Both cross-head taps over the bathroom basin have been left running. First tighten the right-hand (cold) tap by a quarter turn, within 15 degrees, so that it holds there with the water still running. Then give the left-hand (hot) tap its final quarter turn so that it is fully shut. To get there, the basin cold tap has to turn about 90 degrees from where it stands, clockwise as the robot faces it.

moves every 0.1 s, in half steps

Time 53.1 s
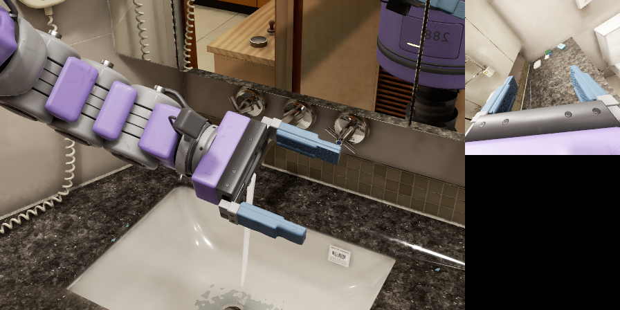C534 R524605384590516459456542420094e430552390

R501498496
R504502506502496507500
R511510521504492517500
R517518539506486528500
R523526556509478538500
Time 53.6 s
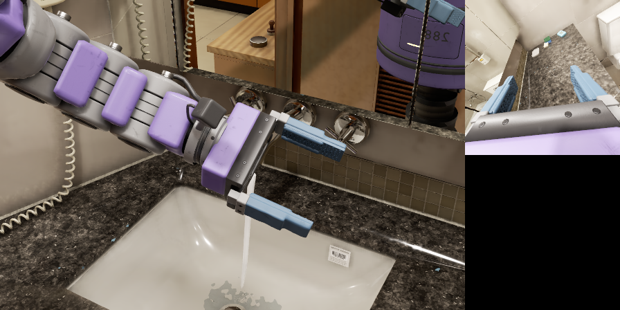C534 R526608389589528465456539419094e433547389

R524530565513472544500
R525534574514466548500
R526536577515464549500
R524538576518462548494
R522540575521462545500
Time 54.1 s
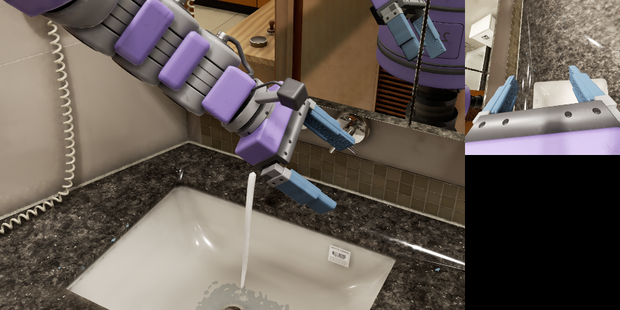C534 R532619412572569499467533411088e454532385

R519542574524462544494
R517544573525462540500
R516544570529462535496
R513544565532464528500
R508546561536468524500
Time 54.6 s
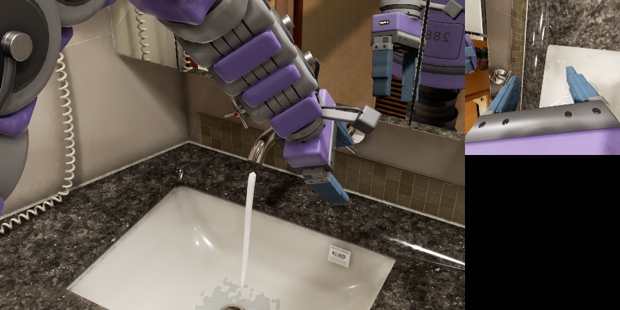C534 R536632431542583537484547413080e485532377

R504552562539470521496
R505558564545472517500
R502560567550476511496
R496562567552482505500e551610518
R493554568552488499496
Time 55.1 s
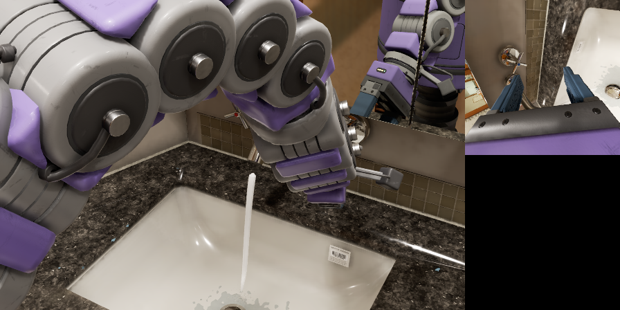C534 R537648450522563575494577437068e506555374

R496542567553498491500
R496532565551506479496
R500518560548516471500
R503508548545522468500
R501504535538522468500
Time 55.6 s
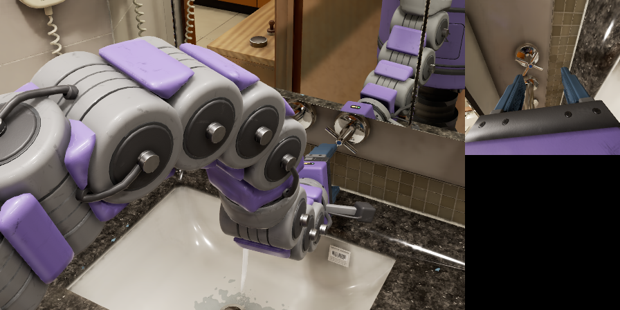C534 R538655466540520589510596474064e503585385

R503496525531522471500
R501492515524518477500
R498492506517512485500
R498496499509506493500
R498496499503502497500
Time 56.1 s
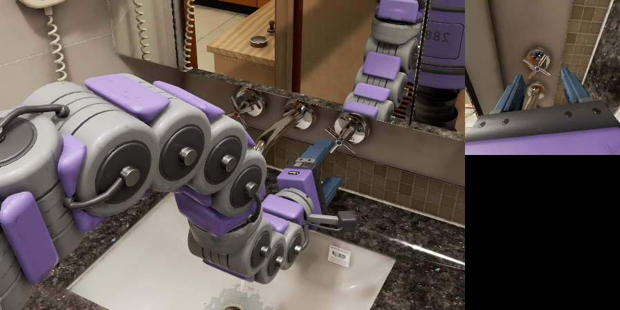C534 R539654469552500586522597487064e493600392

hold
hold
hold
hold
R501494498
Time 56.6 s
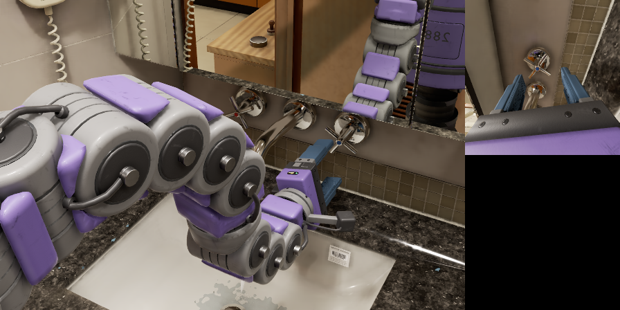C534 R539654469552500586522597487064e493601393

hold
hold
hold
R509490516
R520484538
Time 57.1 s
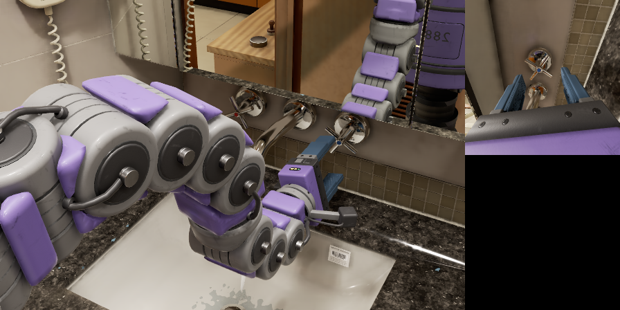C534 R540653472551500586522597487064e493600393

R527484551
R529488552501500503500
R526490542
R519492529
R508496512
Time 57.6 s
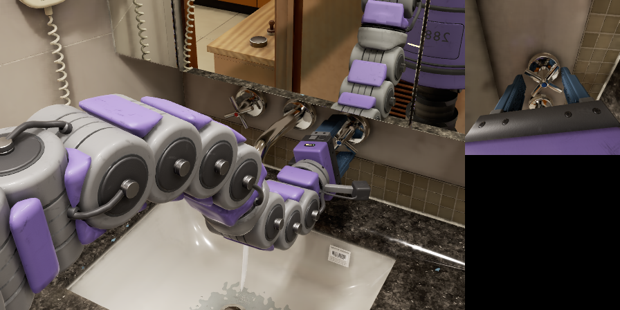C534 R547651484551500586522597487064e492604399

hold
hold
R501496498500500500460
R503496499500500500460
R501498496500500500460
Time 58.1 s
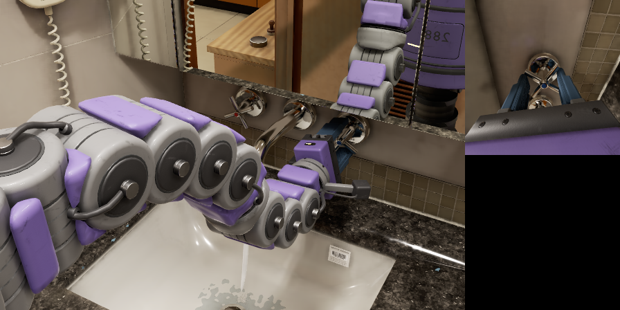C534 R547651484551500586521597487045e492604399

R501498496500500500460
R499492497500500500460
hold
hold
hold
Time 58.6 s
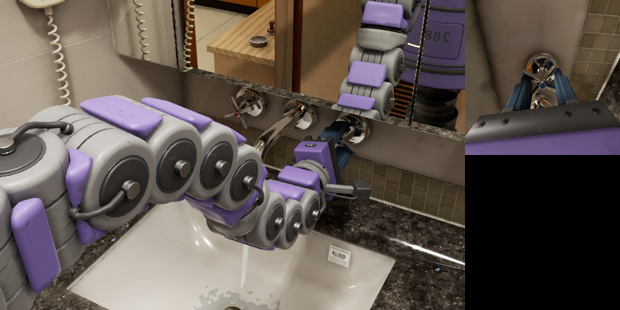C534 R547651484551500586521597487041e492604399

hold
hold
R499492497512500520500
R501492498526500542500
R501492498539500565500
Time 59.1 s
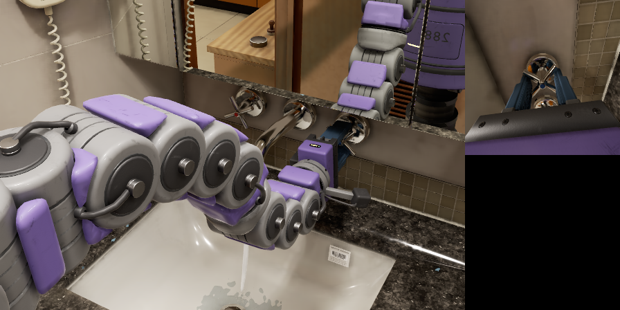C534 R547651484551501586501600499040e492604399

R501492498550500582500
R501492498555500590500
R501492498556500593500
R499492497556500593500
R499492497552500587500
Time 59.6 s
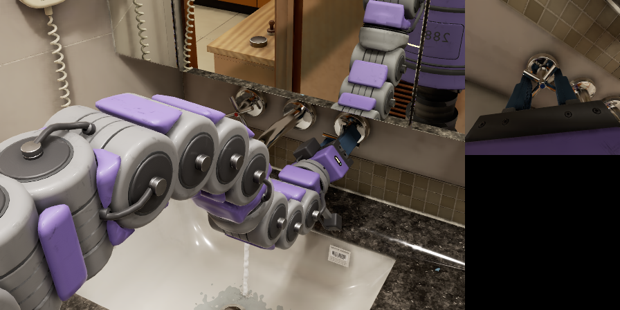C534 R547651484552501586430558542040e494603399

R499492497543500570500
R499492497532500551500
R499492497518500526500
R499492497507500509500
hold
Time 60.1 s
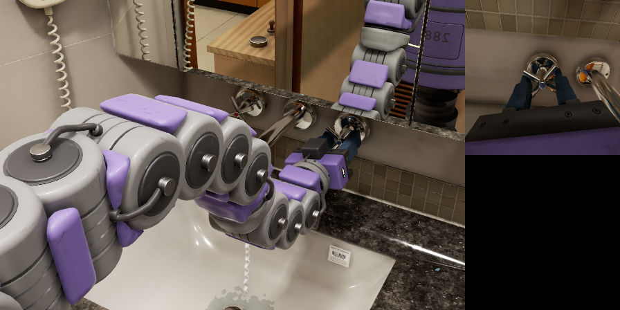C534 R547651484551501586417525550040e495603399

hold
R499492497503500499514
hold
hold
hold
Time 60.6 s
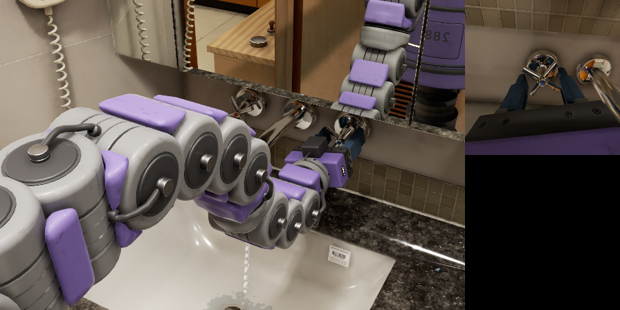C534 R547650484551500586417525550054e495603399

R500502496499500502508
R492502482
R481498467
R473488449503500499500
R466476438506500502500
